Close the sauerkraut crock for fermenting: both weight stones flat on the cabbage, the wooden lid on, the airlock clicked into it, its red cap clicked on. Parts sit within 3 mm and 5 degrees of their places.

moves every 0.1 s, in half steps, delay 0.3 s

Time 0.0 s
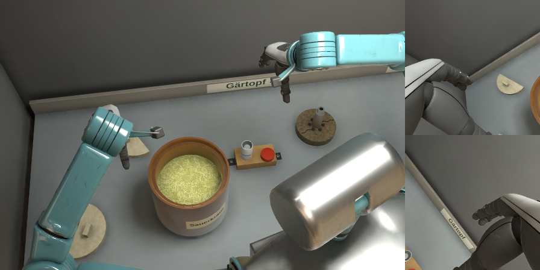C557 R538719432500600500464500593096t515488623i521606624m504606625e617692418 L449715389500600500536500407096t515512623i521394624m504394625e426706313

hold
Lm500502500
Li498500500m500519499
Li496500500m500544485
Li495500500m501554462
Lm502539457
Li498500500m502516470
Lm501504488
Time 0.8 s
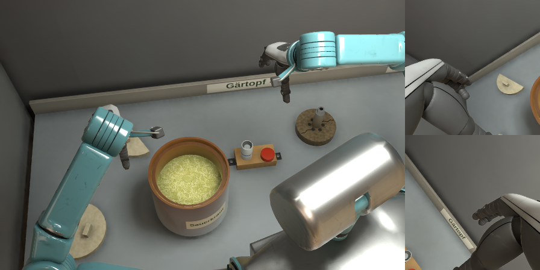C557 R538719432500600500464500593096t515488623i521606624m504606625e617692418 L449715389500600500536500407080t515512623i517394624m505440608e426706313

Lm500501493
Li500501500
L498512511t500494501i500506501
L494532525500496500500t500489501i500511501
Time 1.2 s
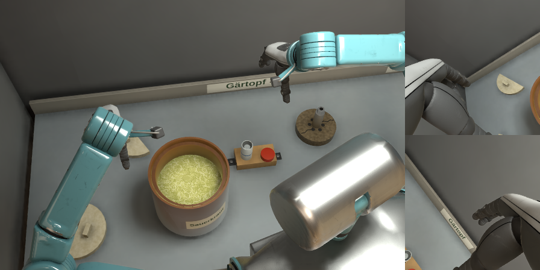C557 R538719432500600500464500593096t515488623i521606624m504606625e617692418 L449715389500600500536500407072t515512623i515395624m506456577e426706313

L489554543500494500500t500488501i500514501
L487572558500494500500t500487500i500514500
L485582566500492500500t500488500i500513500
L485584569500492500500t500487500i500506500
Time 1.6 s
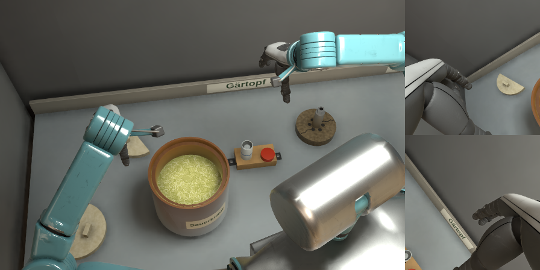C557 R538719432500600500464500593096t515488623i521606624m504606625e617692418 L448721393500600500538500408055t515502624i516407625m506456575e426708315

L483584568502492501500t500494500i500505500
L485584569502492501500t500496500i500504500e506518539
L485584569502492501500t500497500
L483584568502492501500t500501500i500501500
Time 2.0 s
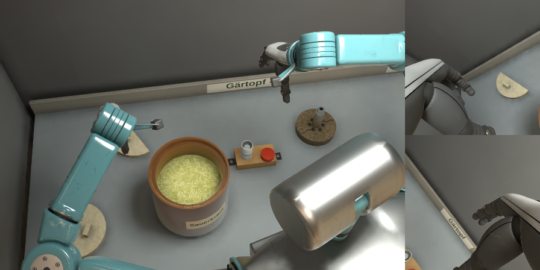C557 R538719432500600500464500593096t515488623i521606624m504606625e617692418 L444739407500600499543499410036t515488624i516418625m506456575e426713322

L482586569503492499500t500494500i500507500m500500499
L482584569503492499500t500498500i499500500m501500500
L485584569500492500500t500494500i500505500m500500499
L485584569500492500500t500501500i500497500m500500501
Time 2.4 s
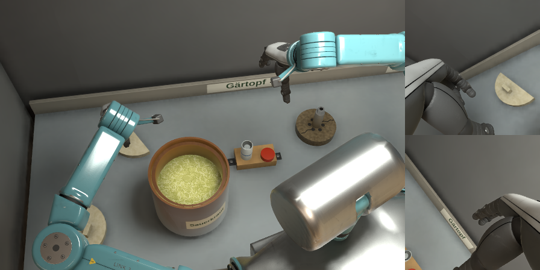C557 R538719432500600500464500593096t515488623i521606624m504606625e617692418 L441756422500600499548499413031t515486624i516423625m506456574e428718332

L484584570502492501500e529530559
L482584569502490501500
L483582568502490501500
L485584566502492501500m500500499
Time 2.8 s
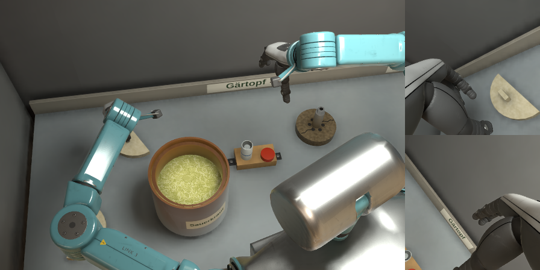C557 R538719432500600500464500593096t515488623i521606624m504606625e617692418 L438774436501600499553499415029t515484624i515423625m506457575e433725344

L488576554502494501500
L493564538502496501500
L496540521
L497518508
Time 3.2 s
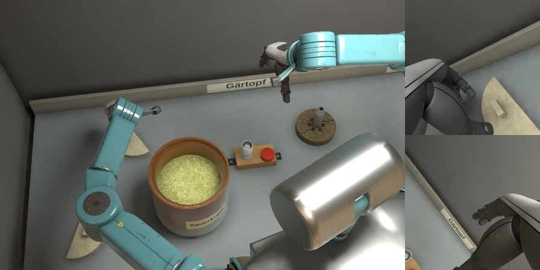C557 R538719432500600500464500593096t515488623i521606624m504606625e617692418 L435792449500600499558499419031t515485624i515422625m506456574e443733357

hold
hold
hold
L502516501t500499500i500501500
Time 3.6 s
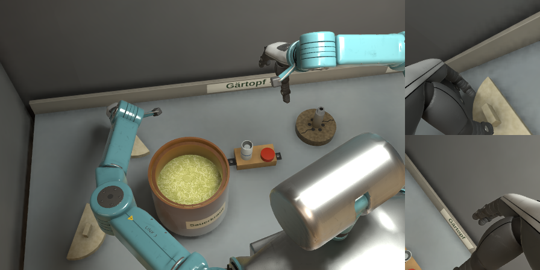C557 R538719432500600500464500593096t515488623i521606624m504606625e617692418 L434797451500600500559500419031t515485624i515422625m506456574e446736359

L502534501500498500500t500494500i500505500
L500544500t500498500i500502500
L499540502502498501500t500495500i500505500
L500526500t500496500i500505500
L500512500t500496500
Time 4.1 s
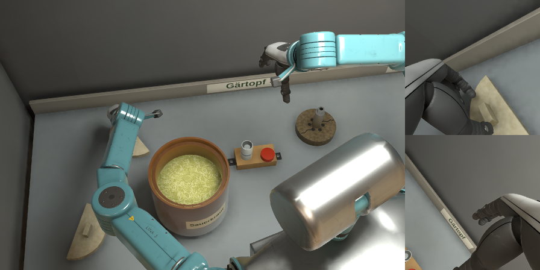C557 R538719432500600500464500593096t515488623i521606624m504606625e617692418 L434802452500600499559500420026t515482625i515424625m506456574e448739360

L500502500t500496500i500505500
Lt500499500i500505500
Lt500495499i500505499
Lt501485496i502514496m500500498
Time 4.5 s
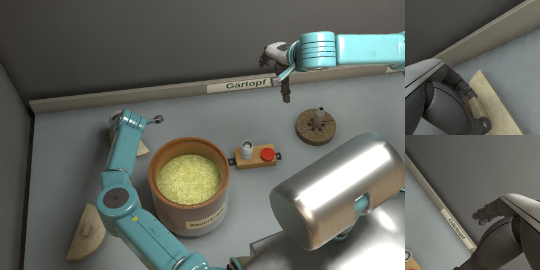C557 R538719432500600500464500593096t515488623i521606624m504606625e617692418 L434806452500600500560501420020t515478625i515429626m506457574e449741360

Lt502475493i503523493m500500497
Lt502474492i503524492m500500497
Lt502474492i503525492m500500497
L500488500m500500497e496486500
L500464500m500500497
L499430502501500498500m500500497
L500402500
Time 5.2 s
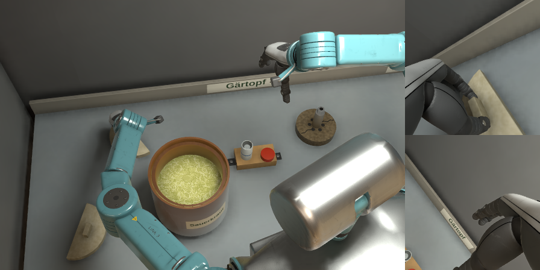C557 R538719432500600500464500593096t515488623i521606624m504606625e617692419 L434806452500600500560500420017t515476624i515431625m506456570e448740360

L500388500m500500497
L502386501
L500388500e494444498
L500390500m500499498e499444502
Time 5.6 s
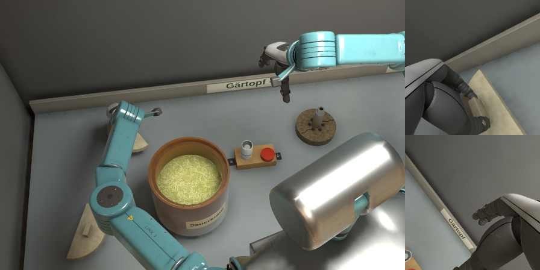C557 R538719432500600500464500593096t515488623i521606624m504606625e617692418 L434791452500600501560500420017t515476624i515431625m506456566e445732359

L500390500e503446502
L500390500e507450507
L500400500e510454506
L503422499e511462509
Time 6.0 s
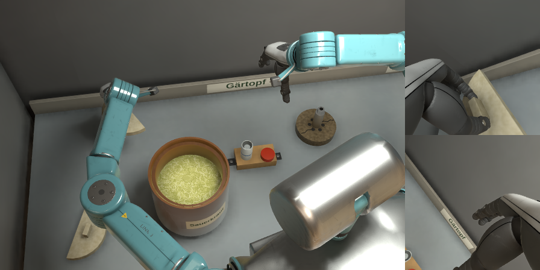C557 R538719432500600500464500593096t515488623i521606624m504606625e617692418 L434769452500600501560500420017t515476624i515431625m506456563e444721359

L501450498
L500478500
hold
hold
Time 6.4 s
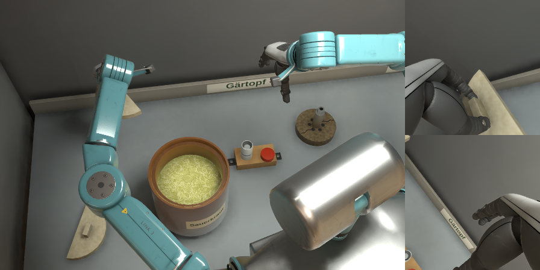C557 R538719432500600500464500593096t515488623i521606624m504606625e617692419 L434750452501600501560500420018t515476624i515431625m506455563e446714360

hold
B497503495
B489512482
B479523465
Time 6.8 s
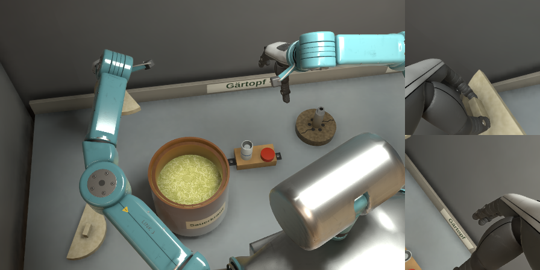C557 R538719432500600500464500593096t515488623i521606624m504606625e617692419 L434749452500600500560500420018t515476624i515431625m506455563e446714360

B470533451
L498492495500500500500 B466539443
L499496497 B466539443
L500498500 B471533451
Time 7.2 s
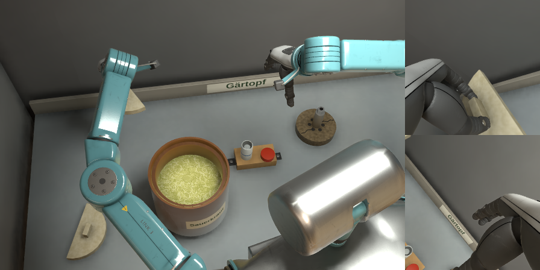C557 R543719426500600500471500596096t515488623i521606624m504606625e622692402 L441750453500600500554500416018t515476624i515431625m506455563e446714360

B480523465
B491511483
hold
hold
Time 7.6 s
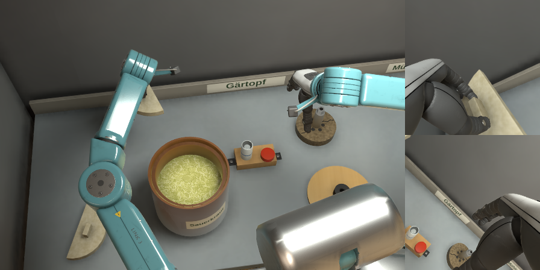C557 R552719408500600500486500599096t515488623i521606624m504606625e626692376 L455749452500600500540500408018t515476624i515431625m506455563e446713360

hold
hold
hold
hold
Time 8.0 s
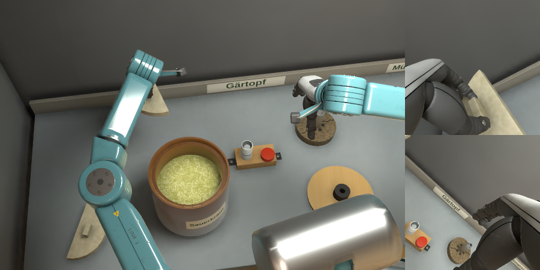C557 R553719408500600500488500599096t515488623i521606624m504606625e626692375 L457749453500600500538500408018t515476624i515431625m506455563e446714360

L506496489500508500500
L511494478500518500500
L515494467500528500500
L519492462500534500500
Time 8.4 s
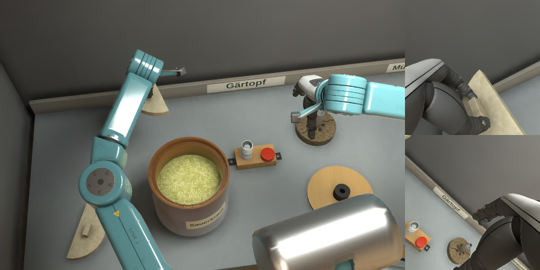C557 R553719408500600500488500599096t515488623i521606624m504606625e626692375 L457749452500600500538500407018t515476624i515431625m506455563e445714360

L522492459500536500500
L522492457500538500500
L522494457500538500500
L520494458500536500500
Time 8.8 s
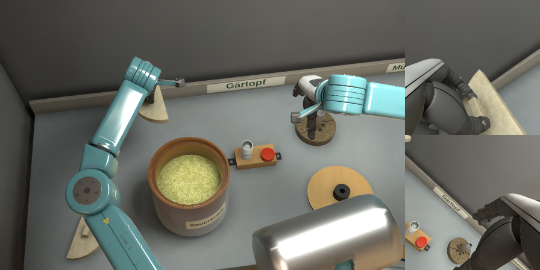C557 R553719407500600500488500599096t515488623i521606624m504606625e626692375 L460749445500600500518500402018t515476624i515431625m506455563e437715354

L522492459500536500500
L522492459498538499500
L522492459499538497500e480502479
L522494459501538498500e481500479
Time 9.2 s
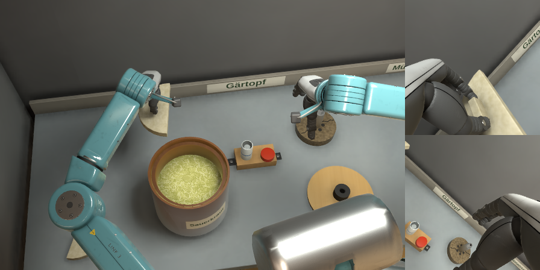C557 R553719407500600500488500599096t515488623i521606624m504606625e626692375 L465748437500600501491501400018t515476624i515431625m506455563e430717348

L520492458500536500500
L521492456500536500500
L522494459498536499500
L522494459498538499500
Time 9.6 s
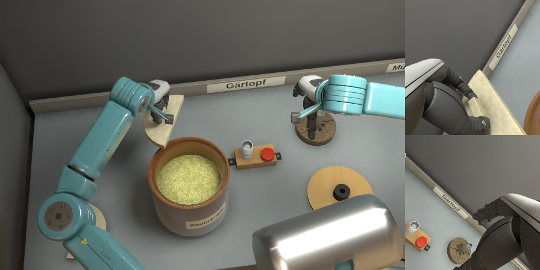C557 R553719408500600500488500599096t515488623i521606624m504606625e626692375 L469747428500600501464501407018t515476624i515431625m506455563e426717344

L522492459500538500500
L522494457500538500500
L522494459500536500500
L522494459500536500500
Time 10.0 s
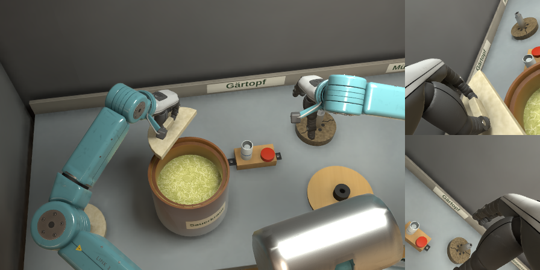C557 R553719408500600500488500599096t515488623i521606624m504606625e626692375 L474746419500600500440500420018t515476624i515431625m506455563e424719341

L522498459500536500500
L519506460498536499500e496504494
L516520471498528499500e496506494
L510528482500516500500
